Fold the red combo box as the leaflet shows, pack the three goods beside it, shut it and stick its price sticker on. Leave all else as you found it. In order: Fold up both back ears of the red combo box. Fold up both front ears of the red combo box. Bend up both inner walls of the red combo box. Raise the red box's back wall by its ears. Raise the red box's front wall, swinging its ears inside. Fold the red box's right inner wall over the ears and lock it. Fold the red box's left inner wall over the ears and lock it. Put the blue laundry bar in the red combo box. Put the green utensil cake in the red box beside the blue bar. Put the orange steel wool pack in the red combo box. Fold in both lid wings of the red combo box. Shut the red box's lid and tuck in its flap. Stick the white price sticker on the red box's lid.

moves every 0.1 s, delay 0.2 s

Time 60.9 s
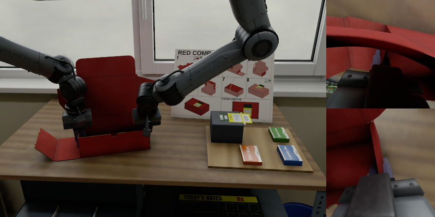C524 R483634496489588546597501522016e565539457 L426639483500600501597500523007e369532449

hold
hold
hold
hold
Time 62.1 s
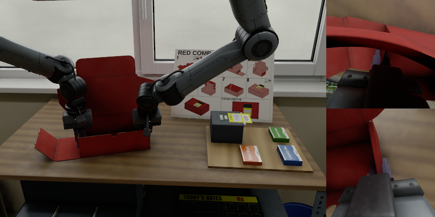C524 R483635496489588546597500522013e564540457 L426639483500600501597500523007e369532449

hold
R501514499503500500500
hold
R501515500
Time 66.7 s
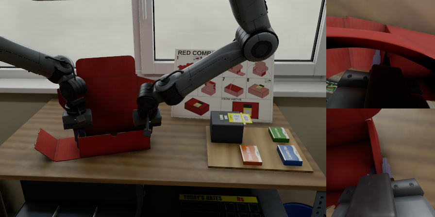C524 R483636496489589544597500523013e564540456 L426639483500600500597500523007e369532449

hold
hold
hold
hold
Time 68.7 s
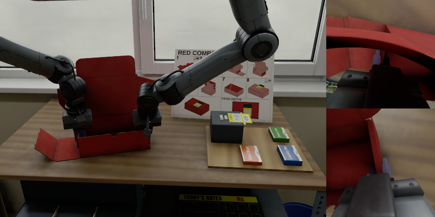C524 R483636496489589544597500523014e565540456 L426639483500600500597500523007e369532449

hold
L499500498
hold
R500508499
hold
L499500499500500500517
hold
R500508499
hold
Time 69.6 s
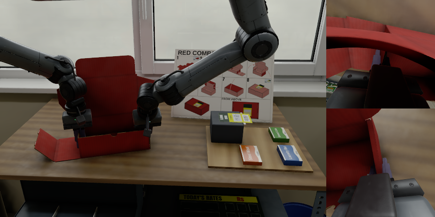C524 R483636496489589544597500524014e565540456 L426639483500600501597500524007e369532448

hold
hold
L499501499
hold
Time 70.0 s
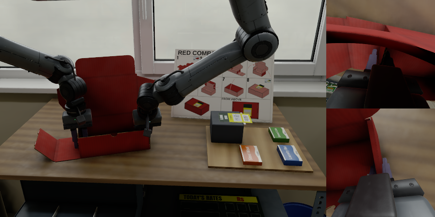C524 R483636496489589544597500524014e565540456 L426638483500600500597500524024e369532448

hold
L499495499
L497487498
L497474498
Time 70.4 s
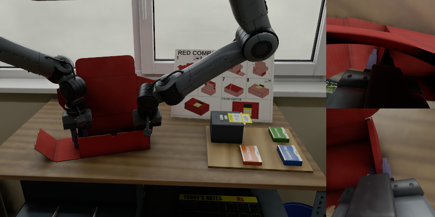C524 R483636496489589544597500524014e565540456 L426638483500600500597500524024e369532449

L498462498499500500540
L496458498500500499500e485487504
L491460497
L479471495500501495500
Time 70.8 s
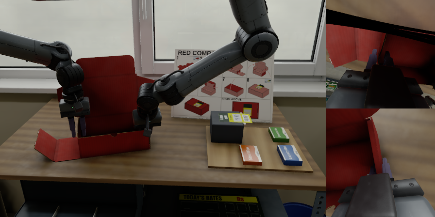C524 R483636496489589544597500524014e565540456 L426625483501600500597499524024e364529448

L467486492501500490500
L457496489502500487500
L456501489503500485500
L457506489503500483500
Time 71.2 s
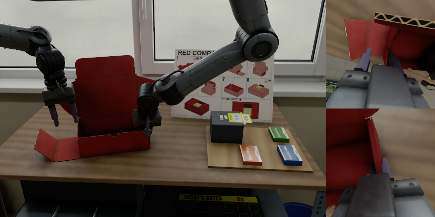C524 R483636496489589544597500524014e565540456 L415614480511599503597489523061e351522442

L460511490503500482500
L472521494504500483500
L488532498504500484500e501505490
L503535499503500488500
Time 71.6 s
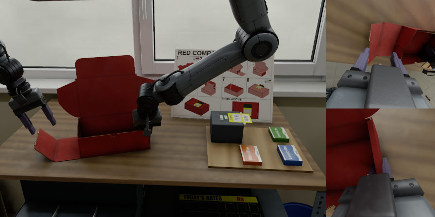C524 R483636496489589544597500524014e565540456 L397618476535593508591464522064e335511423

L513530502502500494500
L512519501
L505507500
hold
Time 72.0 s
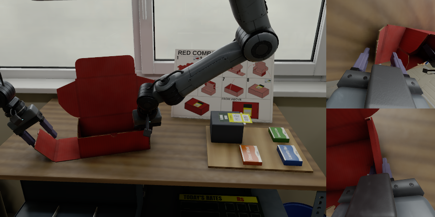C524 R483636496489589544597500524014e565540456 L400631477549587512584450520064e339517421

L499500499500500500500
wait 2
L507502500
L517505502
L522505503
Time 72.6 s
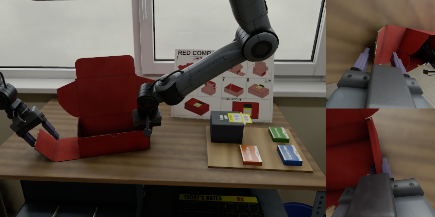C524 R483636496489589544597500524014e565540456 L400632477549587512584450520064e340519422

L519503503
L515501503
L512501502500500500503
L508498501
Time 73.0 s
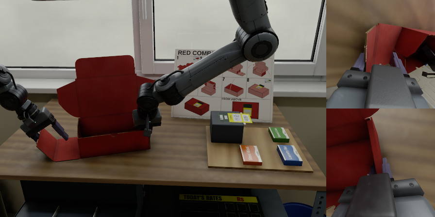C524 R483636496489589544597500524014e565540456 L409634478549587512584450520064e343522424

L508495500500500499509
L508490500500500498500
L506485499500500497504
L510480500501500495500
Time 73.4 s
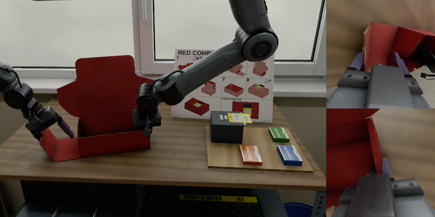C524 R483636496489589544597500523014e564540456 L412633479547587512585451520075e344523425

L513477501502501493500
L517477502502501492500e494493499
L520477502501500491500e496495500
L523480502501500492500e499498500
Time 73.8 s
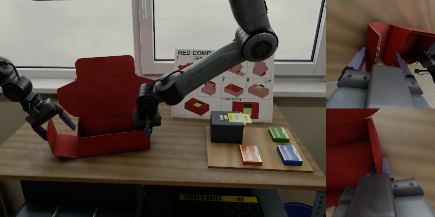C524 R483636496490589544597500523014e565540456 L414625480551585513583447520081e342520424

L523485502501500494500
L512492500
L498498497501501496486
L483510494
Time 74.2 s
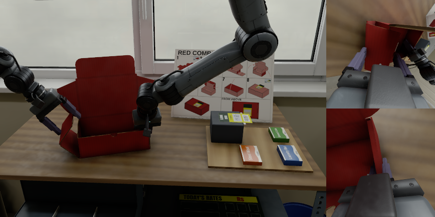C524 R483636496490589544597500523014e564540456 L420616482557581514578441519080e340518424

L474523493500500499500
L477531494
L485534495
L495527497
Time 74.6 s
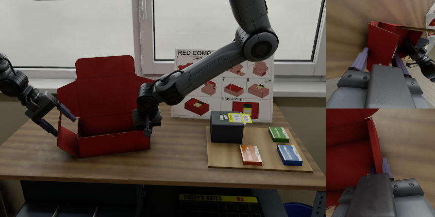C524 R483636496489589544597500523014e564540456 L414620480559579514577439518066e339518422

L502516499500500500514
L506506501500500499500
L511500502500500498528
L512490502501500497500
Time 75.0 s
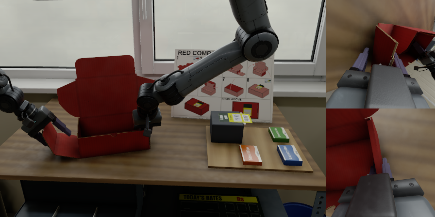C524 R483636496489589544597500524014e564540456 L412631479560579514577438518066e343523423

L512479502501500495500
L512472502501500491500e491491497
L513470502502500488500e491491496
L514474502503500487500
